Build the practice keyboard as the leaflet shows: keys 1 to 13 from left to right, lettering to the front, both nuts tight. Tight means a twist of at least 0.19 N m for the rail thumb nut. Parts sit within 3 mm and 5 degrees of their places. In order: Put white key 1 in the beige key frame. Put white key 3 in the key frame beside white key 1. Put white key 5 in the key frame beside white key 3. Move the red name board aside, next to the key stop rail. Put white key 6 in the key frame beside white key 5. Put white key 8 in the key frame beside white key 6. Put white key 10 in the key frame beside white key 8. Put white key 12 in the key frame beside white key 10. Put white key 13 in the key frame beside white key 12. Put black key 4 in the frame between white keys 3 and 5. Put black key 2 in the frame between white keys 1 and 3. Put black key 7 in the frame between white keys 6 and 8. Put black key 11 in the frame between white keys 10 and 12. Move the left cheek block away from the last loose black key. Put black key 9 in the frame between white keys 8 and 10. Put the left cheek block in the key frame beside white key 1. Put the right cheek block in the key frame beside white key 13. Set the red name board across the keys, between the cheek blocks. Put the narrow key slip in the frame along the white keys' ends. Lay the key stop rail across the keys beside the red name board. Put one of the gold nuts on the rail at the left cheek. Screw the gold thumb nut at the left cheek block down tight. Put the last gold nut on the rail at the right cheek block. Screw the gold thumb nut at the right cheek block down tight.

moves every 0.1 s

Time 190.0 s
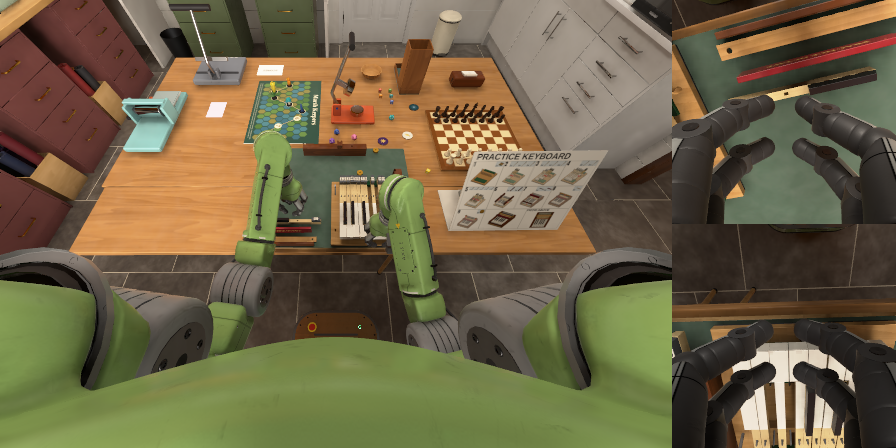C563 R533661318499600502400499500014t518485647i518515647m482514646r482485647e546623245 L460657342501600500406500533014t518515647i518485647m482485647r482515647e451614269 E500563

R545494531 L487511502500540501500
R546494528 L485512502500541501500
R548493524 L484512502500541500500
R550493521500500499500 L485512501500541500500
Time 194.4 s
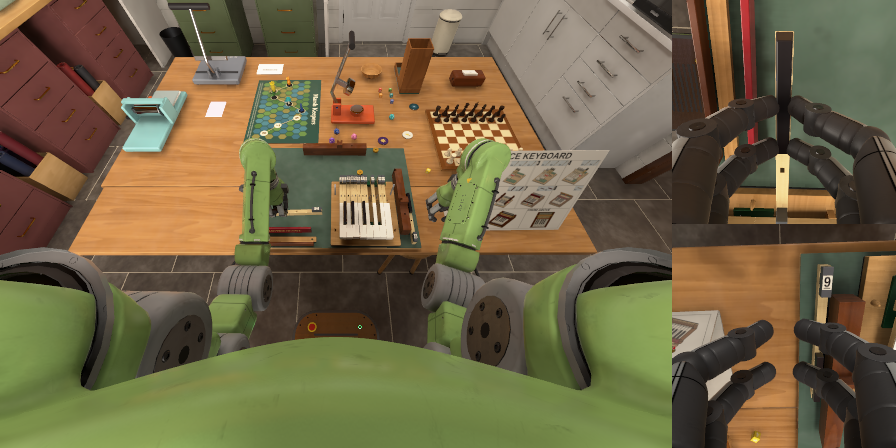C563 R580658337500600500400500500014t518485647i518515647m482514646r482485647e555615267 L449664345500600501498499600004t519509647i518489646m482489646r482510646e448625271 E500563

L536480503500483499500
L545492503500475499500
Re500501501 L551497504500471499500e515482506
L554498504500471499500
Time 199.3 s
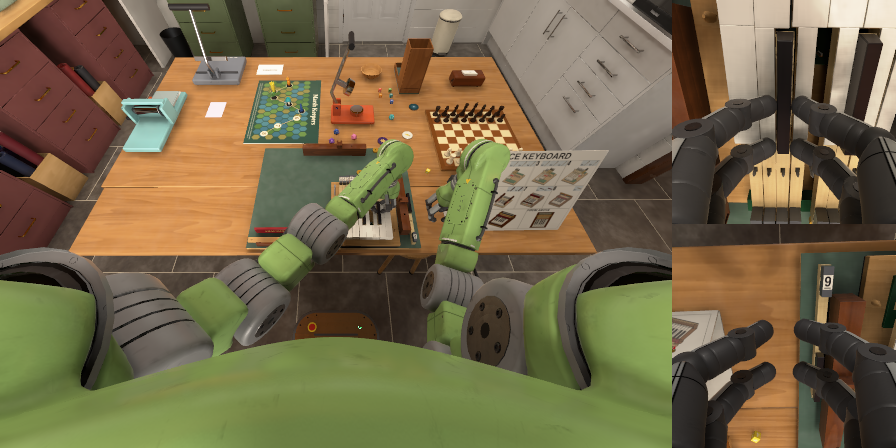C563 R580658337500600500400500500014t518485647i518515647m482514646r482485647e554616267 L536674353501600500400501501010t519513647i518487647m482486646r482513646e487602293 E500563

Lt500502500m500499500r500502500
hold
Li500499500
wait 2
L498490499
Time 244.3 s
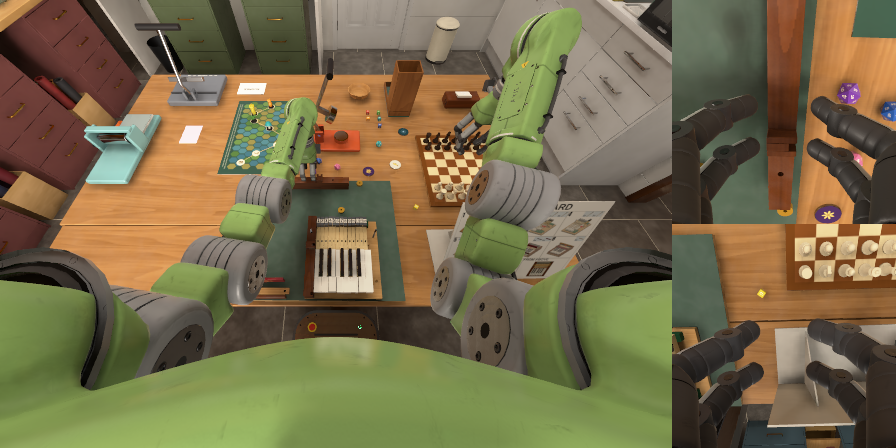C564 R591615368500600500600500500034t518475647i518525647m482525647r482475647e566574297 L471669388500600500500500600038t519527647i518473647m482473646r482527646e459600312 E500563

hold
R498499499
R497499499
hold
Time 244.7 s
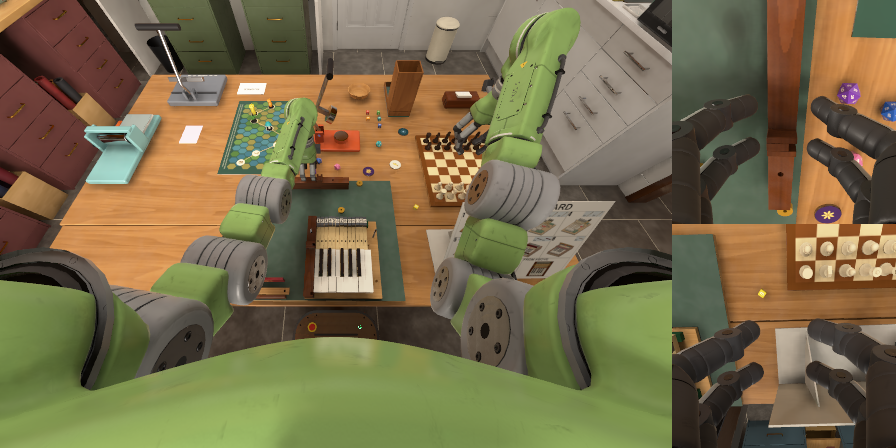C564 R590615368500600500600500500034t518475647i518525647m482525647r482475647e565574297 L471669388500600500500500600038t519527647i518473647m482473646r482527646e459600312 E500563

hold
hold
L498506498
L496513498500501500500
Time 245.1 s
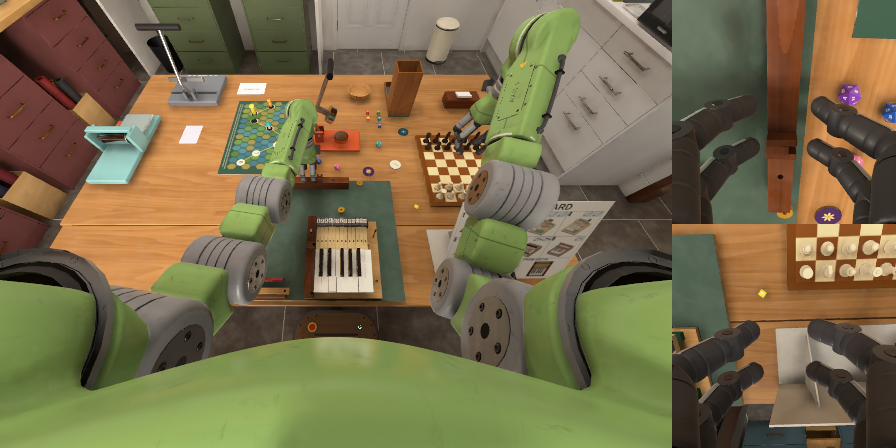C563 R590615368500600500600500500034t518475647i518525647m482525647r482475647e565574297 L471671388500600500500500600038t519527647i518473647m482473646r482527646e459600312 E500563

L496515497
L498513498
L499512498
L499511498
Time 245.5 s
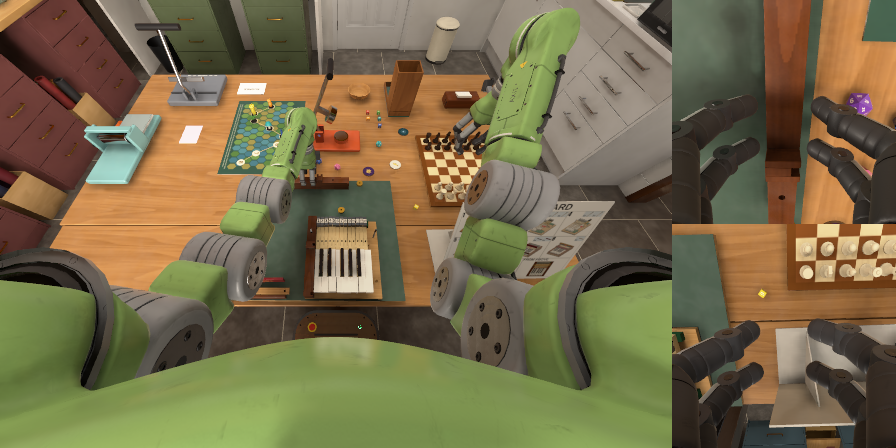C564 R590615368500600500600500500034t518475647i518525647m482525647r482475647e565574297 L470677388500600499501501600038t519527647i518473647m482473646r482527646e458601312 E500563

L499510498
L499509498
L500505498
hold
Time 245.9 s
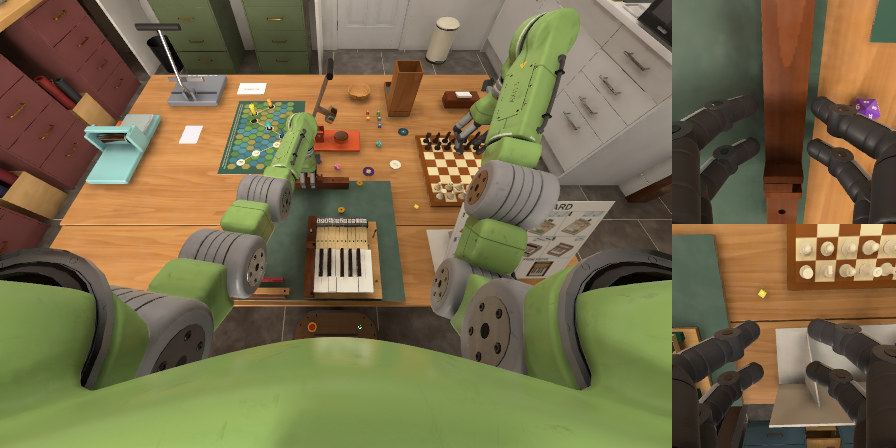C564 R590615368500600500600500500034t518475647i518525647m482525647r482475647e565574297 L470680388500600500501500600038t519527647i518473647m482473646r482527646e458601313 E500563

hold
L499499498t500497500i500503500m500502500r500498500
Lt500495500i500505500m500504500r500495500
Lt500495500i500505500
Lt500495500i500505500m500504500r500495500
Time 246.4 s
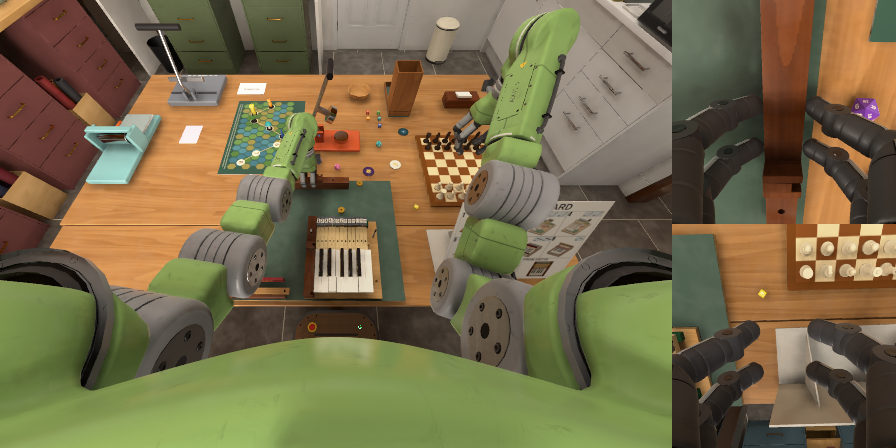C563 R590615368500600500600500500034t518475647i518525647m482525647r482475647e565574297 L470680388500600500501500600029t519522647i518477647m482476646r482523646e458601313 E500563

Lt500495500i500505500m500504500r500495500
Lt500499500i500501500m500504500
Lt500498499i500503499m500501500r500499500
Lt500490496i500515494m500513495r500487495
Lt500480492i500528488m500525489r500474489
Lt500475489i500535483m500533484r500466483
Lr500468484
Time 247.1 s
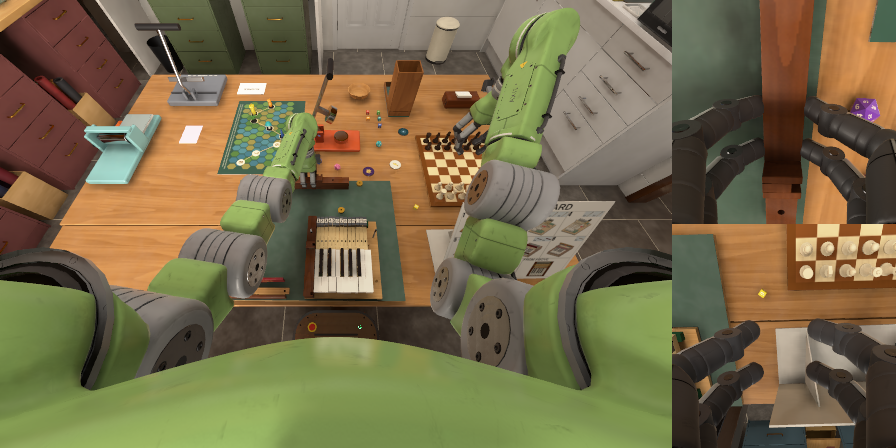C564 R590615368500600500600500500034t518475647i518525647m482525647r482475647e565574297 L470680388500600500501500600024t519519646i518480646m482480645r482519646e458601313 E500563

Li500533484
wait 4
L499497498
hold
hold
hold
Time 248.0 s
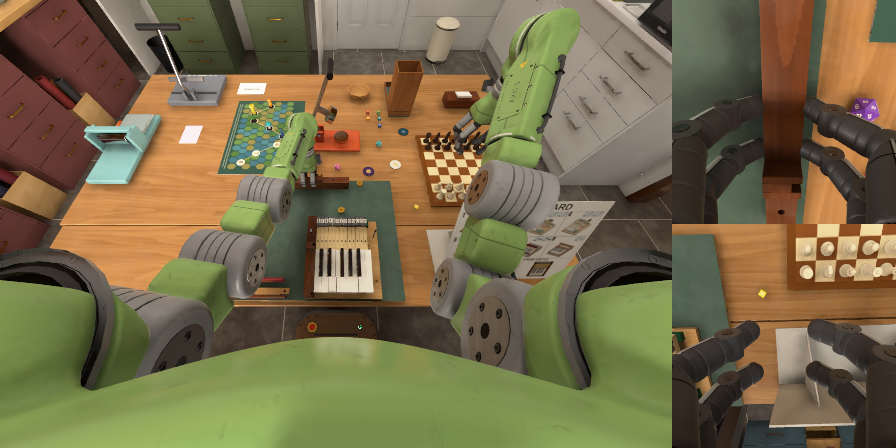C564 R590615368500600500600500500034t518475647i518525647m482525647r482475647e565574297 L470680388500600500501500600024t519519646i518480646m482480645r482519646e458601313 E500563

L499487497
L499475497e499502496
L499462498e499499497
L500453497
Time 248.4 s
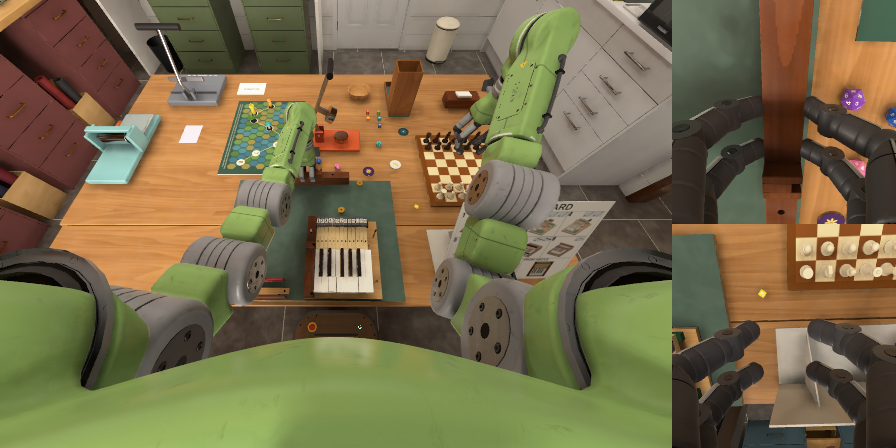C564 R590615368500600500600500500034t518475647i518525647m482525647r482475647e565574297 L470669388500600500501500600024t519519646i518480646m482480645r482519646e458603311 E500563

L505449491
L511454482500498499500
L518470473499488499500
L524486465499477500500
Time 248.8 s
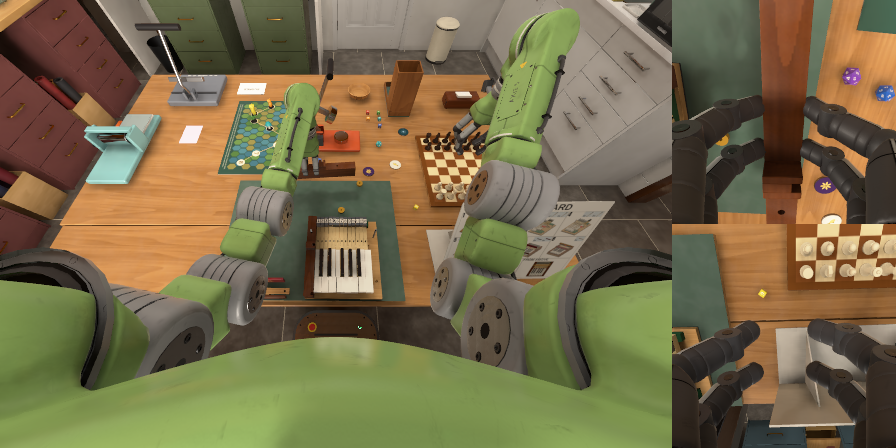C564 R590616368500600500600500500034t518475647i518525647m482525647r482475647e565574297 L475654382500600501494499600024t519519646i518480646m482480645r482519646e460602305 E500563

L529495458499473500500
L532497454499473500500
L533497452499474500500
L534498451499474499500
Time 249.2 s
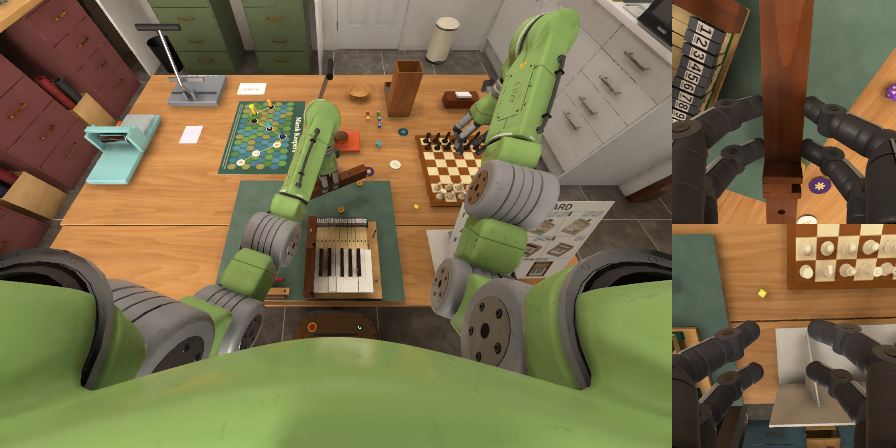C563 R590616368500600500600500500034t518475647i518525647m482525647r482475647e565574297 L489653362499600501453498588024t519519646i518480646m482480645r482519646e464606291 E500563

L534497452499475499500
L533498452498475499500
L533498452499474500500
L533498452499474500500
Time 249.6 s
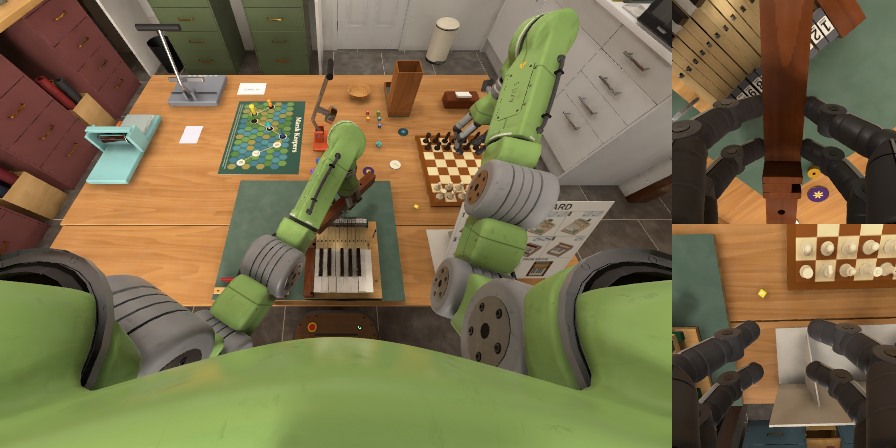C563 R590616368500600500600500500034t518475647i518525647m482525647r482475647e565574298 L502652345499600501427499569024t519519646i518480646m482480645r482519646e466606278 E500563

L533497452499475499500
L533497452499475499500
L533497452499474499500e505496480
L533497452499474499500e506499483
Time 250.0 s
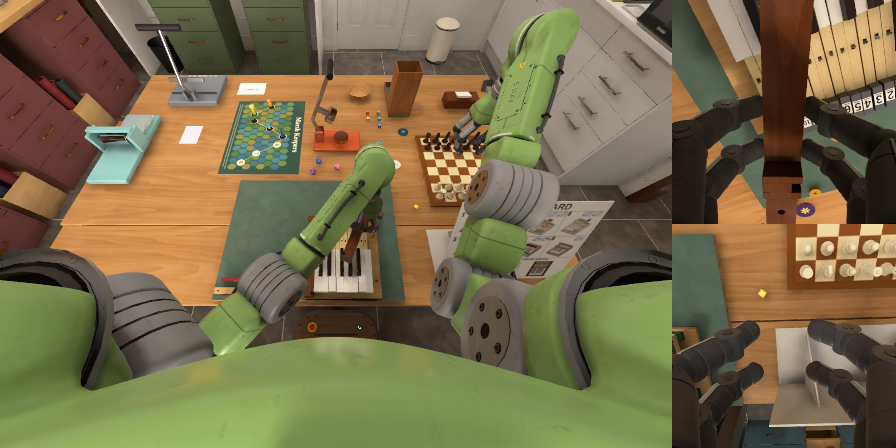C563 R590616368500600500600500500034t518475647i518525647m482525647r482475647e565575298 L517651323499600501406499533024t519519646i518480646m482480645r482519646e467604267 E500563

L531498455499474500500e506500485
L528499459499476500500e507501488
L523503467499481499500e506502491
L516508476499488499500e504504494
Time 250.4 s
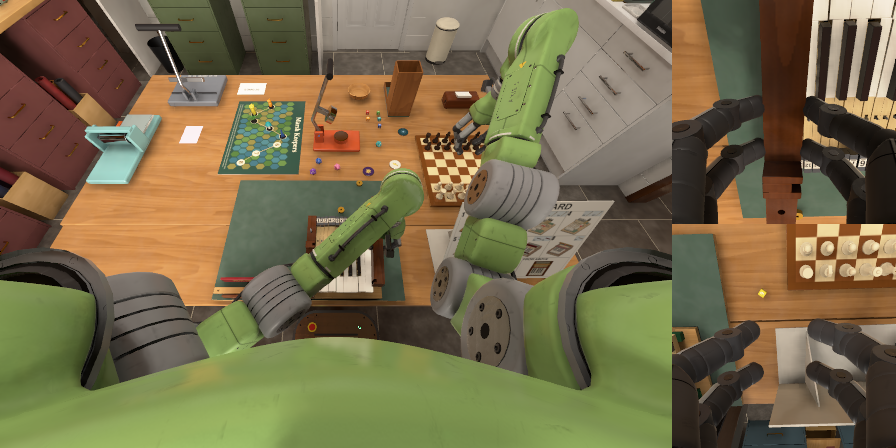C563 R590615368500600500600500500034t518475647i518525647m482525647r482475647e565575298 L528652308499600500400499503023t519519646i518480646m482480645r482519646e470605261 E500563

L509512485
L504514492
L501509497
hold
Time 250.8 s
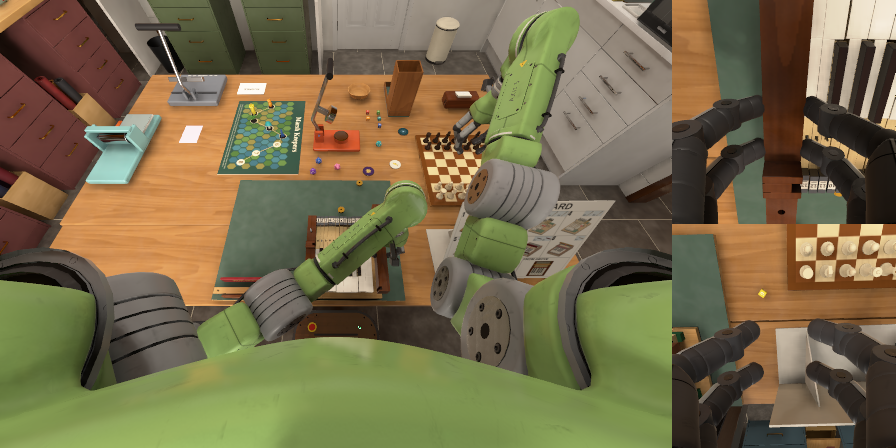C563 R590615368500600500600500500034t518475647i518525647m482525647r482475647e565574298 L530657306499600499400499501024t519519646i518480646m482480645r482519646e470607260 E500563

hold
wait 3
L498500499
hold
L499499500501499500500
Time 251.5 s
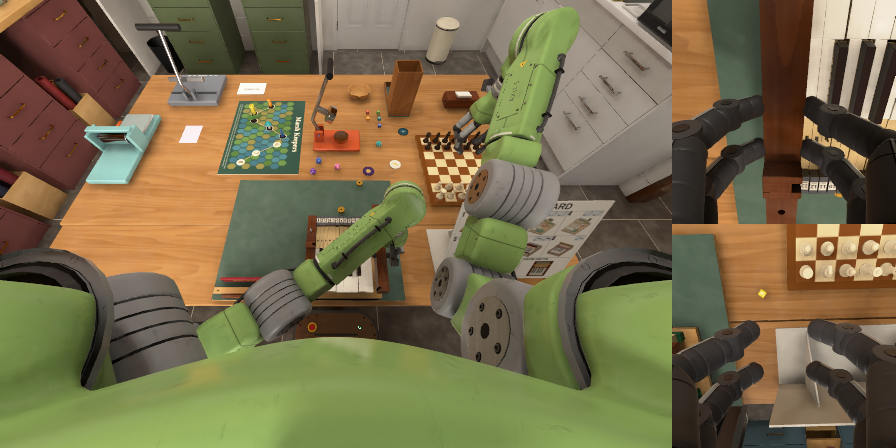C563 R590615368500600500600500500034t518475647i518525647m482525647r482475647e565574298 L530657306500600499400500501023t519519646i518480646m482480645r482519646e470607260 E500563

hold
L499499499
hold
L499500498
L499501498500501500500
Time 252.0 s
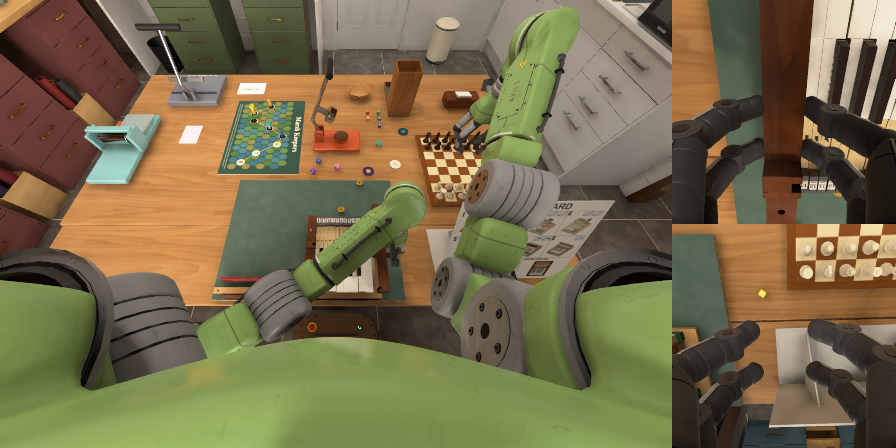C563 R590615368500600500600500500034t518475647i518525647m482525647r482475647e565574298 L530657306500600500400500500024t519519646i518480646m482480645r482519646e470608260 E500563

L499503497
L499503497
L499503498500500500500
L499504499
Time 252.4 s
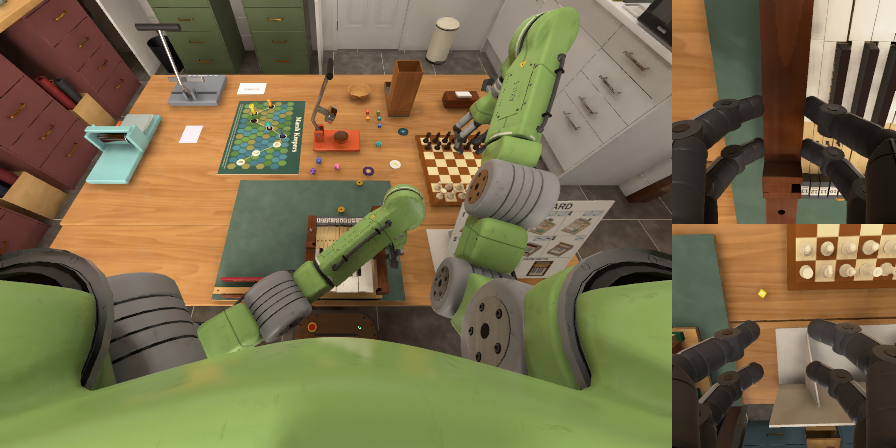C563 R590615368500600500600500500034t518475647i518525647m482525647r482475647e565574298 L530659305499600499400499501023t519519646i518480646m482480645r482519646e470608260 E500563

L499504499
L499504499
L499505499
L499505499
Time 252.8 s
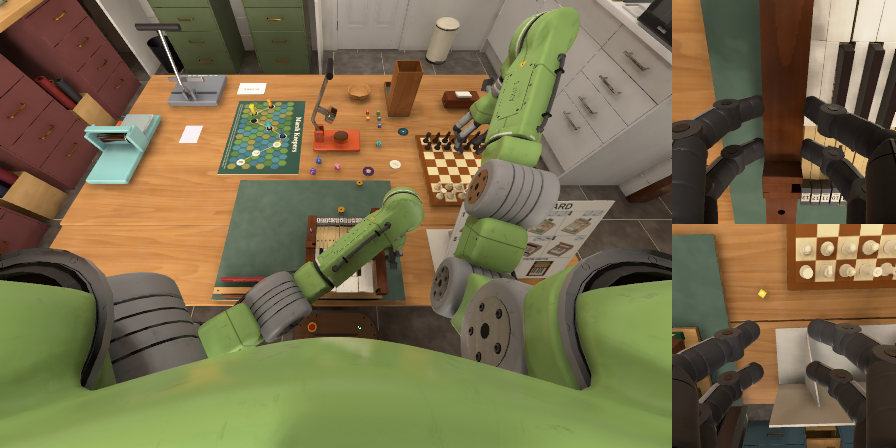C563 R590615368500600500600500500034t518475647i518525647m482525647r482475647e565574298 L530662305499600499400499501023t519519646i518480646m482480645r482519646e469610259 E500563

L499504499
L499504499
L499505499
L499505499
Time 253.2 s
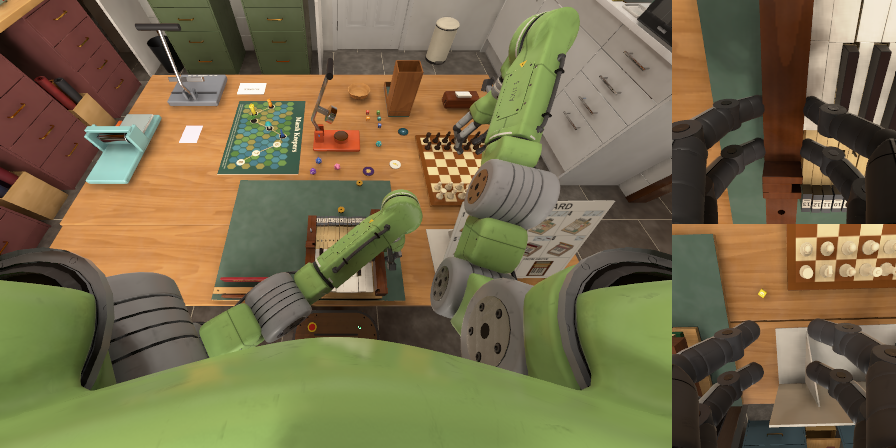C563 R590615368500600500600500500034t518475647i518525647m482525647r482475647e565574298 L530664305499600499400499501023t519519646i518480646m482480645r482519646e469611259 E500563

L499504499
L499504499
L499505499
L499505499
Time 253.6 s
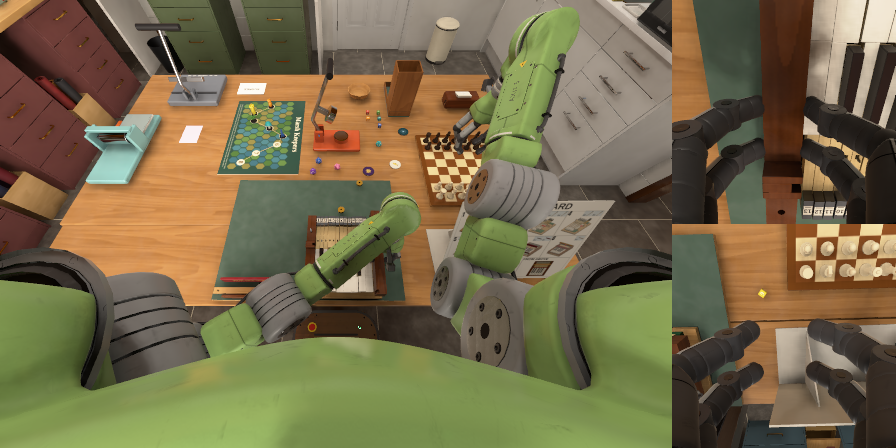C563 R590615368500600500600500500034t518475647i518525647m482525647r482475647e565574298 L530667305499600499400499501023t519519646i518480646m482480645r482519646e469612259 E500563

L499504499
L499504499
L499505499
L499505499
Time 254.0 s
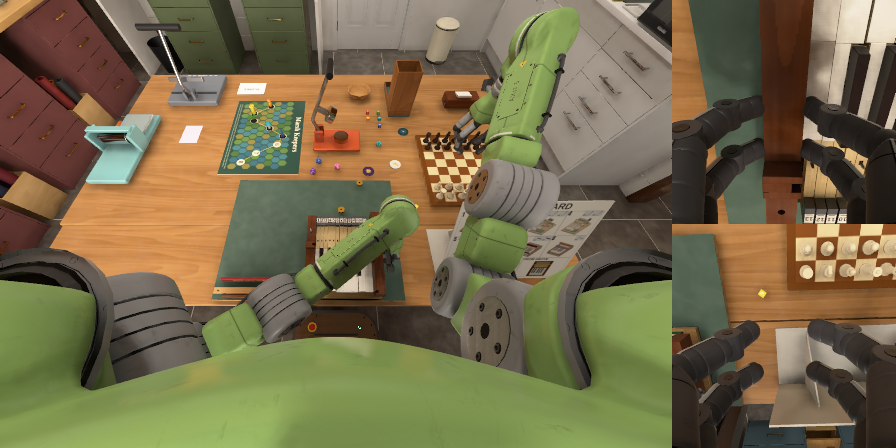C563 R590615368500600500600500500034t518475647i518525647m482525647r482475647e565574298 L530669305499600499400499501023t519519646i518480646m482480645r482519646e469613259 E500563

L499505499
L499504499
L499504499
L499504499
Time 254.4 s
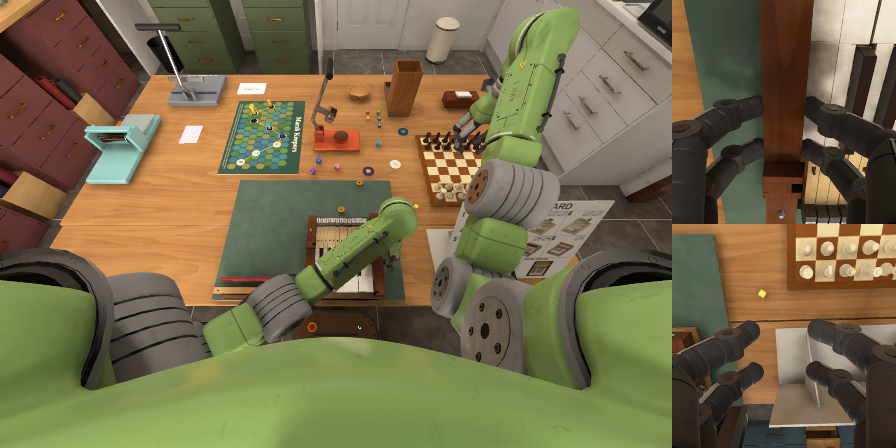C563 R590615368500600500600500500034t518475647i518525647m482525647r482475647e565574298 L530672305499600499400499501023t519519646i518480646m482480645r482519646e469614259 E500563

L499505499
L499505499
L499504499
L499504499
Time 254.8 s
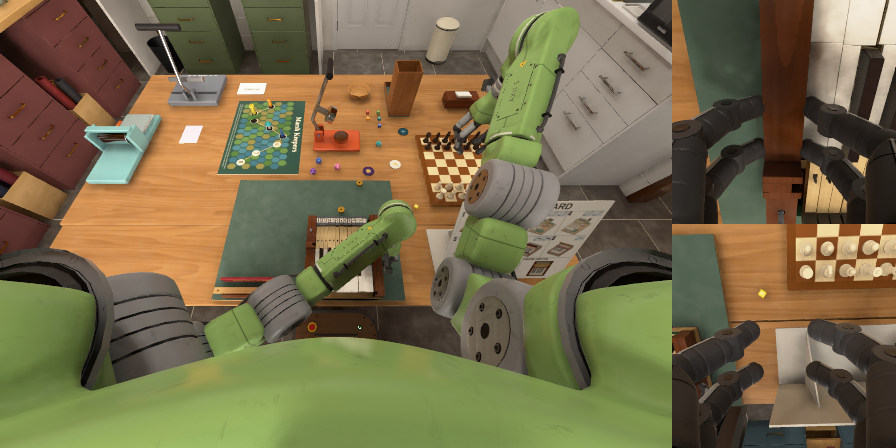C563 R590615368500600500600500500034t518475647i518525647m482525647r482475647e565574298 L530674305499600499400499501023t519519646i518480646m482480645r482519646e469615259 E500563

hold
hold
hold
hold
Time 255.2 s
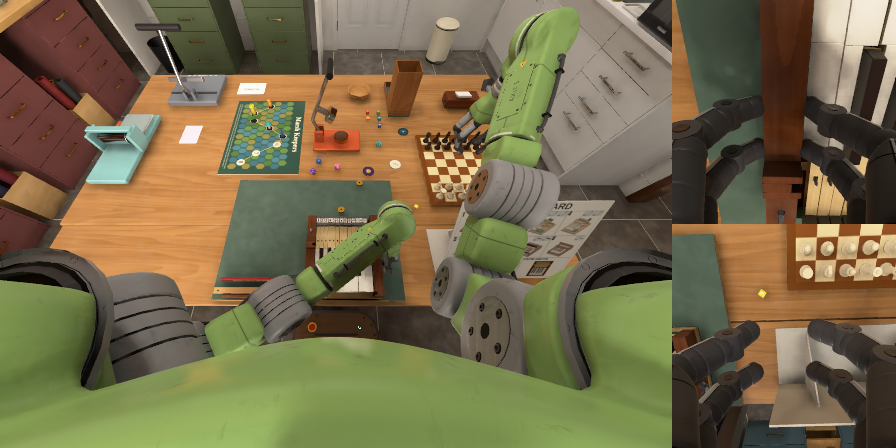C563 R590615368500600500600500500034t518475647i518525647m482525647r482475647e565574298 L530675305499600499400499501023t519519646i518480646m482480645r482519646e469615259 E500563

L499500499500500500500t500488495i500517494m500517494r500483493
Lt500501500i500501500m500501500r500499500
Li500499500m500499500r500501500
L499499499t500501500i500499500m500499500r500501500
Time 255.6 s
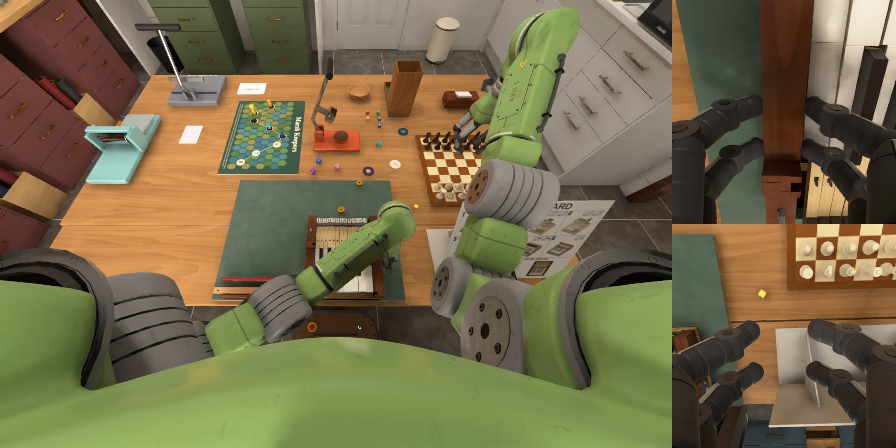C563 R590615368500600500600500500034t518475647i518525647m482525647r482475647e565574298 L530675305499600499400499501027t519521646i518478647m482478646r482521646e469615259 E500563

Lt500502500i500499500m500499500r500502500
Lt500502500i500498500m500498500r500502500
Lt500502500r500502500
Lr500502500
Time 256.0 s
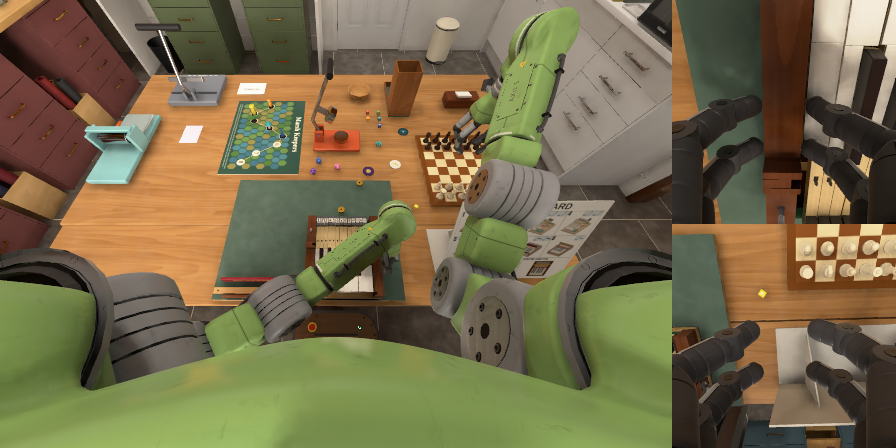C563 R590615368500600500600500500034t518475647i518525647m482525647r482475647e565574298 L530675305499600499400499501031t519523647i518476647m482476646r482522646e469615259 E500563

Lm500501500r500502500
Lr500502500
Li500500499r500502500
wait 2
L499494499
L499487499
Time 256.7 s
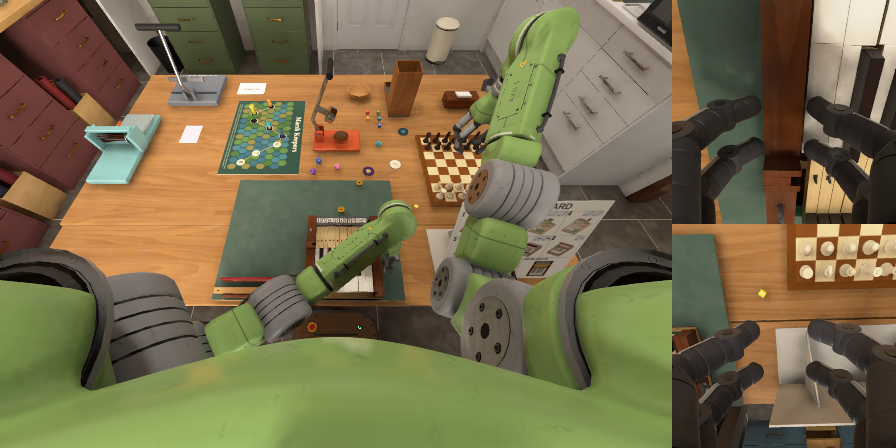C563 R590615368500600500600500500034t518475647i518525647m482525647r482475647e565574298 L530673305499600499400499501032t519524647i518476646m482477646r482524646e469615259 E500563

L499482499
L499482499t500501500i500500501m500499500
L499485499
L499488499m500498500r500501501
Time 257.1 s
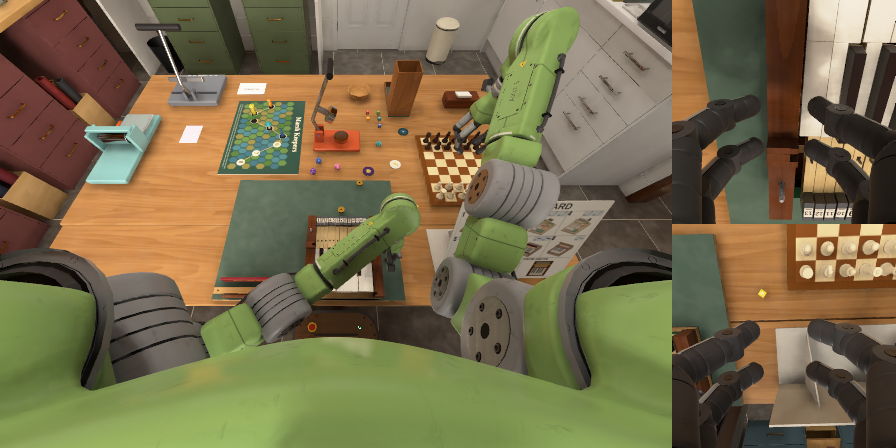C563 R590615368500600500600500500034t518475647i518525647m482525647r482475647e565574298 L530667305499600499400499501033t519525647i518475647m482476646r482524646e469612259 E500563

L499493499
hold
Li500499500
hold
B500501500
B500510500
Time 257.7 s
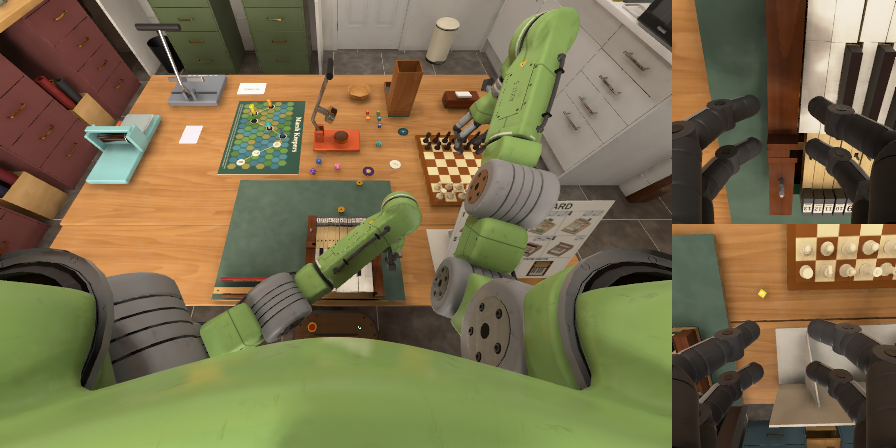C563 R590615368500600500600500500034t518475647i518525647m482525647r482475647e565574298 L530666305499600499400499501034t519525647i518475647m482475646r482526647e469611259 E500563

B500524500
B501538500
B501544500
B500540501
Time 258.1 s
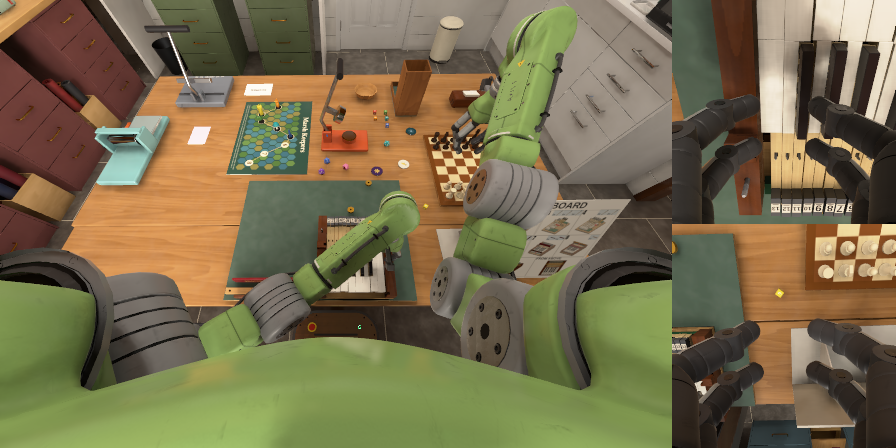C563 R589615368500600500600500500034t518475647i518525647m482525647r482475647e563574298 L529666305499600499400499501034t519525647i518474647m482475646r482526647e467611259 E500563

B500526501
hold
hold
hold
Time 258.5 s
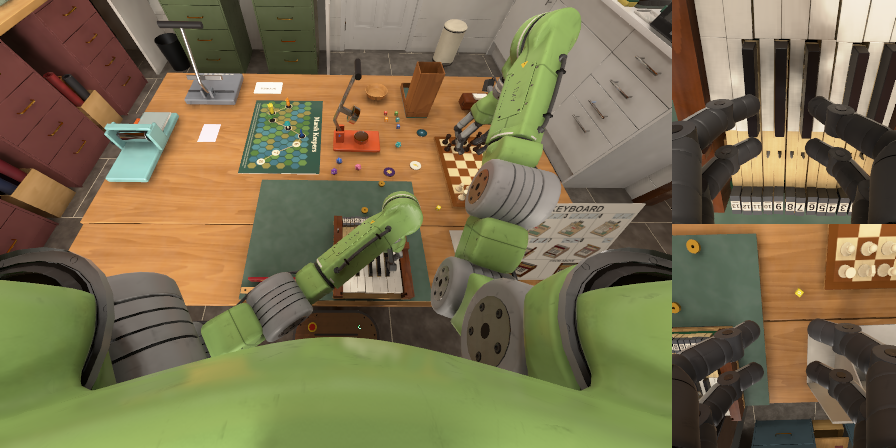C563 R592615368501600500600499500034t518475647i518525647m482525647r482475647e569574298 L532665305500600499400500501034t519525647i518474647m482475646r482526647e473611260 E500563

hold
hold
hold
hold
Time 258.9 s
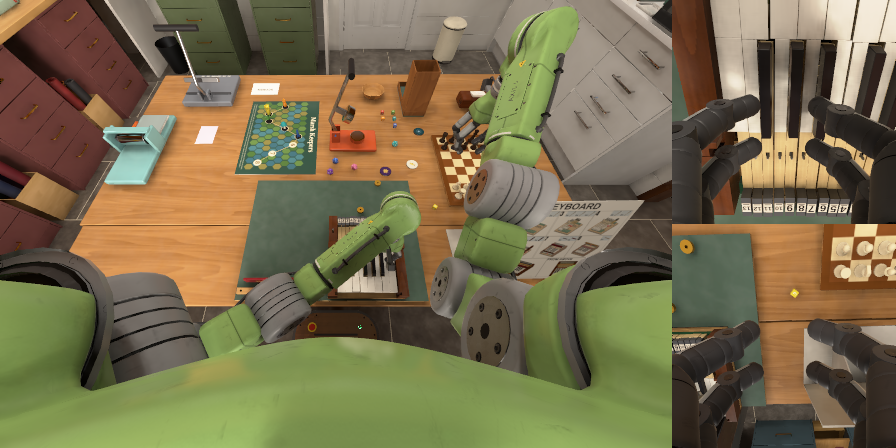C563 R589615368500600500600500500034t518475647i518525647m482525647r482475647e564574298 L530666305499600499400499501034t519525647i518474647m482475646r482526647e468611259 E500563

hold
hold
hold
L497492498
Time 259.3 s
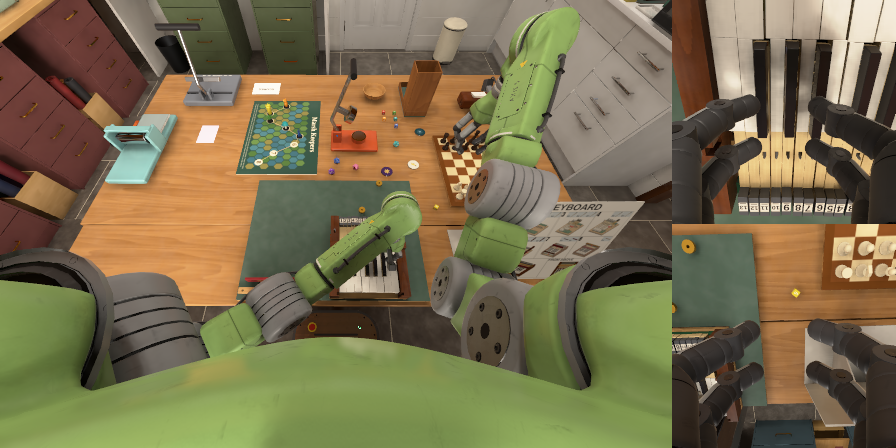C563 R590615368500600500600500500034t518475647i518525647m482525647r482475647e565574298 L530666305499600499400499501034t519525647i518474647m482475646r482526647e469611260 E500563

L490484497500499500500
L482485496500494499500
L475493494500487500500e485500492
Re501499501 L467500493500478500500e479509487
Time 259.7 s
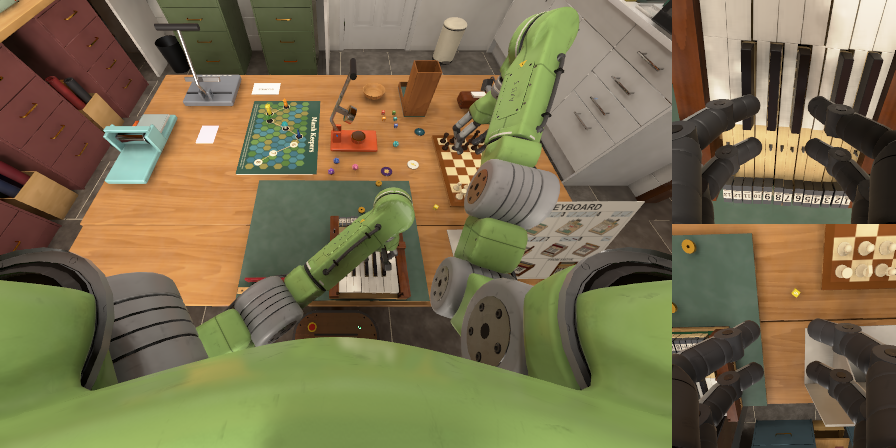C563 R590615368500600500600500500034t518475647i518525647m482525647r482475647e565574298 L524661304500600499400500492034t519525647i518474647m482475646r482526647e465610257 E500563

L461503491500471501500t500497500i500503500m500502500r500497500
L455505490500468501500t500495500i500505500m500504500r500495500
L451506489500468501500i500505500m500504500r500495500
L449507488500468500500t500495500i500505500m500504500r500495500
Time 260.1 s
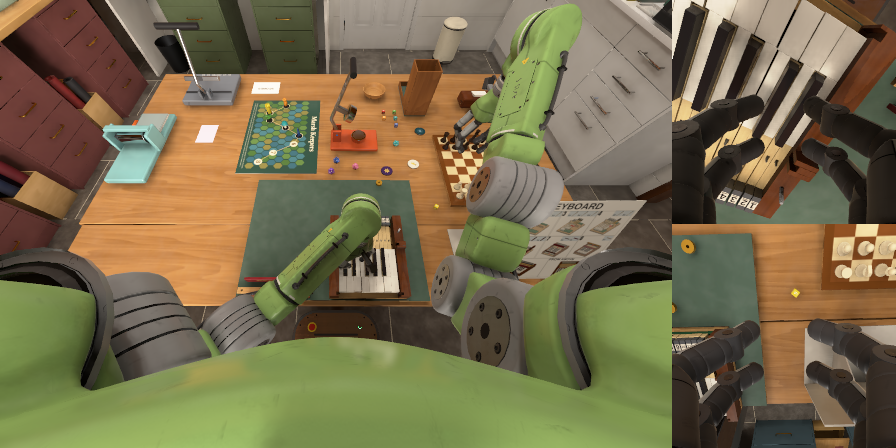C563 R590614368500600500600500500034t518475647i518525647m482525647r482475647e565573298 L509661301500600499410500456028t519521647i518477647m482477646r482523647e452610247 E500563

L448507489500468500500t500495500i500505500m500504500r500495500
L449507489500468501500i500505500m500504500r500495500
L449507489500468501500t500498500m500504500r500497500
L450507488500468501500t500497499i500505498m500504499r500495498
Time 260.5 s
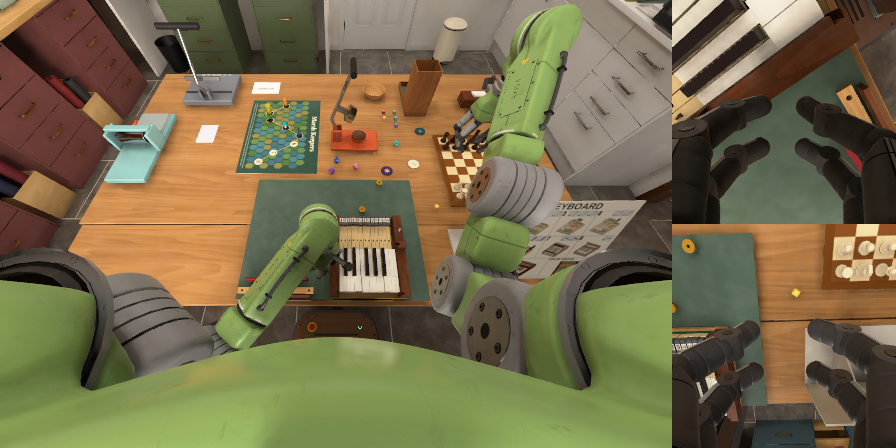C563 R590614368500600500600500500034t518475647i518525647m482525647r482475647e566573298 L486664296501600499445500417016t519516646i518483647m482482646r482517647e441609234 E500563

L450507489500469501500t499500500i500501500m500502500r500499500
L454506490500469501500t500501500
L460506491500471501500
L469506493500478501500t500501500
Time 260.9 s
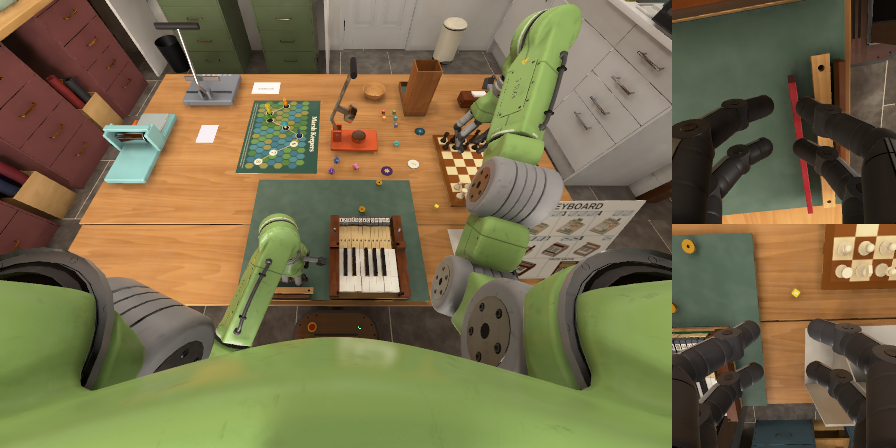C563 R590614368500600500600500500034t518475647i518525647m482525647r482475647e566573298 L467667292501600500486500401016t518516646i518484647m482484646r482516647e439615221 E500563

L478506494500485501500
L485508496
L489510497500498501500
L494507498
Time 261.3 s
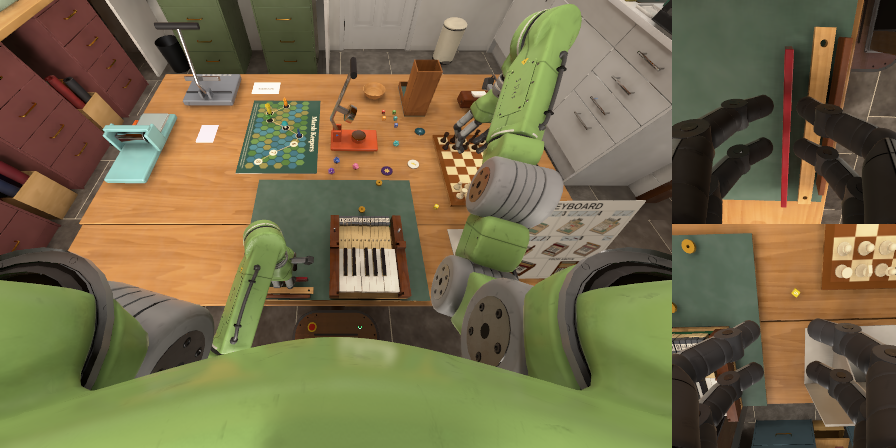C563 R590614368500600500600500500034t518475647i518525647m482525647r482475647e566573298 L459670290501600500500500400016t518516646i518484647m482484646r482516647e441617216 E500563

L498502499
hold
hold
L499509498
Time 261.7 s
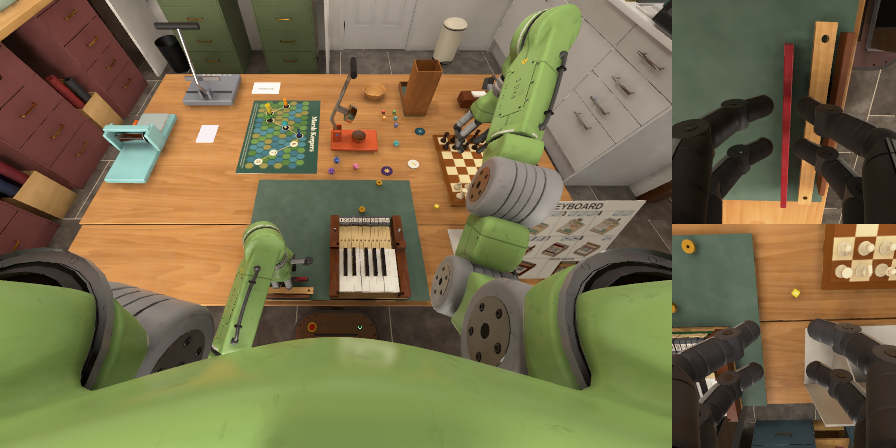C563 R590614368500600500600500500034t518475647i518525647m482525647r482475647e566573298 L459671290500600500500500400016t518516646i518484647m482484646r482516647e441617216 E500563

L499518497
L499520497500500501500
L500517498
L500515499
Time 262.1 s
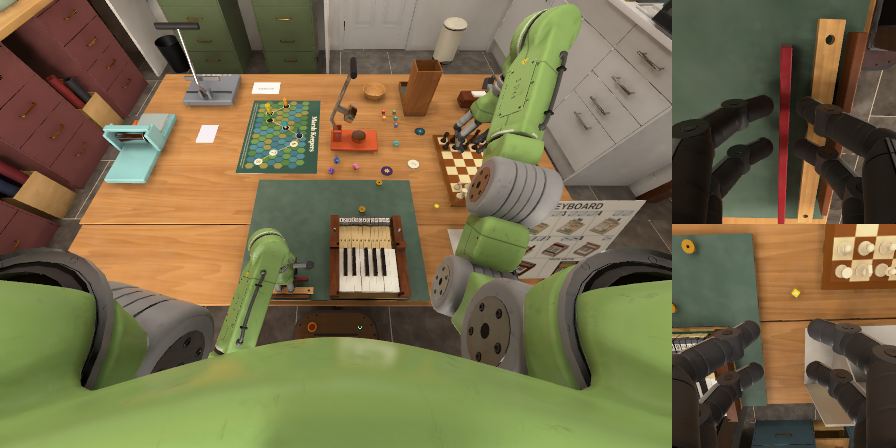C563 R590614368500600500600500500034t518475647i518525647m482525647r482475647e566573298 L459679290499600500500500400016t518516646i518484647m482484646r482516647e440619215 E500563

L499513499
L499508499
hold
hold
Lt500498500i500503500m500502500r500497500
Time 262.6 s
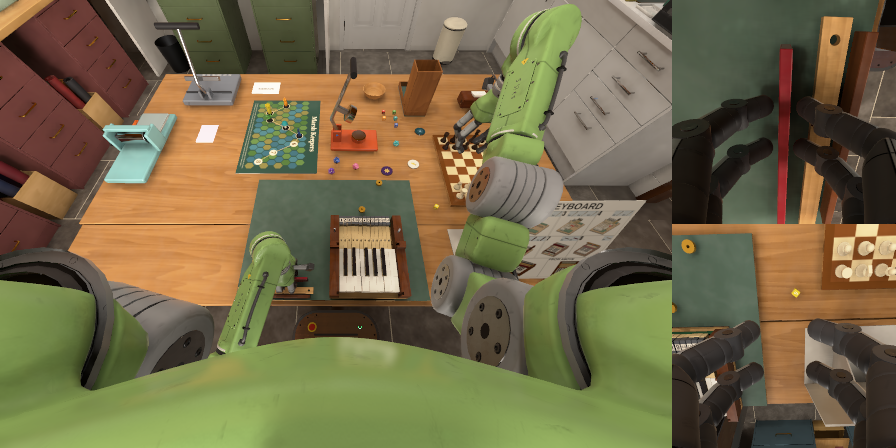C563 R590614368500600500600500500034t518475647i518525647m482525647r482475647e566573298 L459682290499600500500500400016t518516646i518484647m482484646r482516647e440620215 E500563

Lt500496500i500505500m500504500r500495500
Lt500496500i500505500r500495500
Lt500496500i500505500m500504500r500495500
Lt500496500i500505500m500504500r500495500
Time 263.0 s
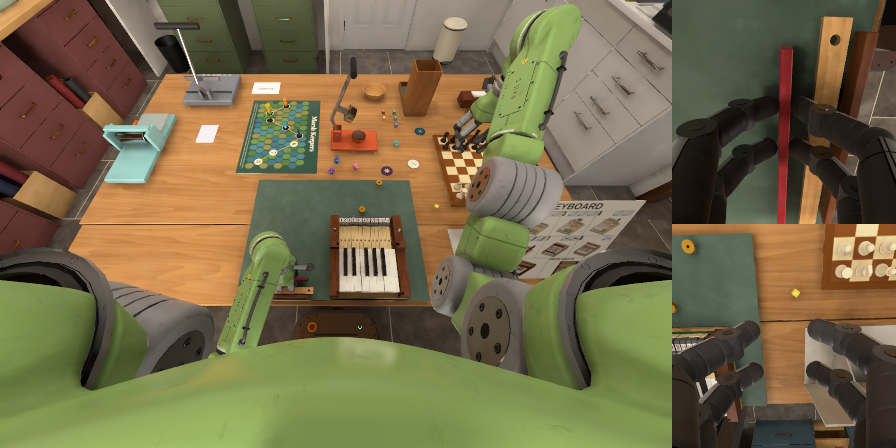C563 R590614368500600500600500500034t518475647i518525647m482525647r482475647e566573298 L459682290499600500500500400007t518512646i518489647m482488646r482511647e440620215 E500563

Lt500496501i500501500m500504501r500499500
Lt501500500m500505500
Lt500497498i500508496m500505497r500492496
Lt500490495i500518492m500514493r500482492
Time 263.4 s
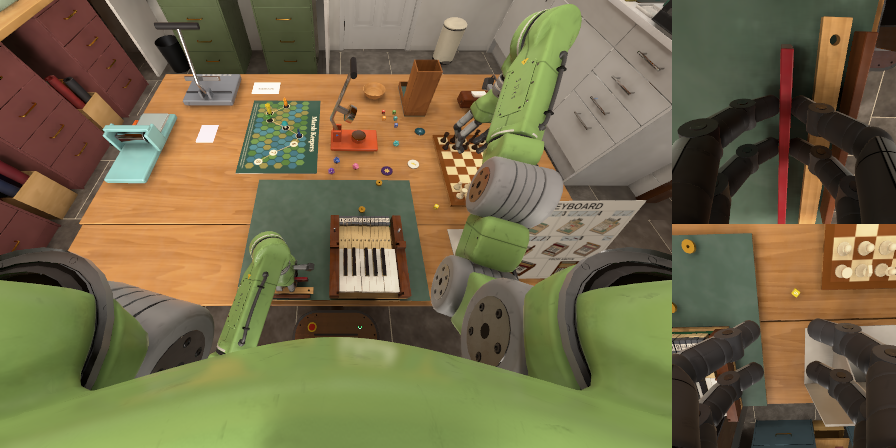C563 R590614368500600500600500500034t518475647i518525647m482525647r482475647e566573298 L459682290499600500500500400005t518511646i518490647m482490647r482510647e440620215 E500563

Lt500483492i500525487m500521488r500474487
Lt500483492m500523488r500475487
hold
hold
L500490499
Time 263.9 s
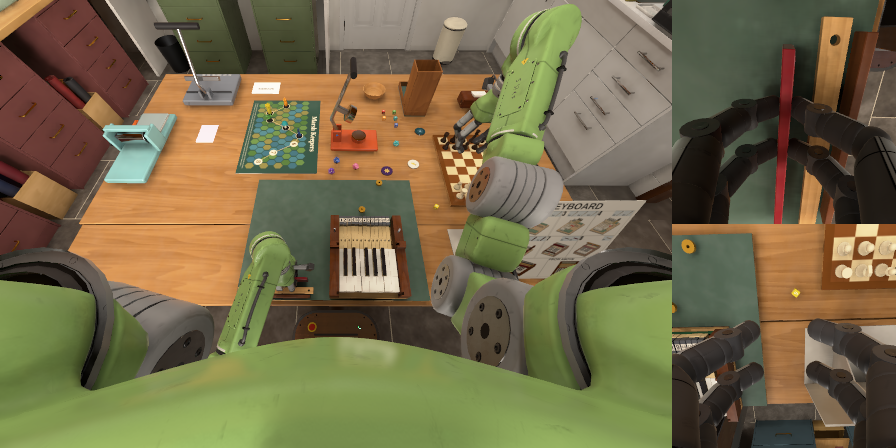C563 R590614368500600500600500500034t518475647i518525647m482525647r482475647e566573298 L459682290499600500500500400002t518509646i518491646m482490646r482508646e440620215 E500563

L500479499e500501501
L500468499e501501503
L502462500e501500507
L514461504501500500500e497500515
